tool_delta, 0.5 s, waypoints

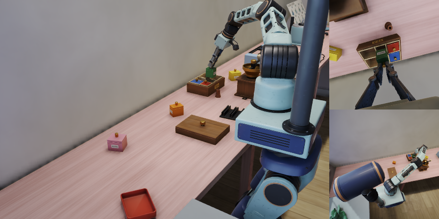R 246 569 1777, -37 89 27, -59 0 -81, 12. Base. Camera 1504, -1 43 90, 100 3 0

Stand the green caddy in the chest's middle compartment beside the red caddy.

R509499517500500500488 B500500500
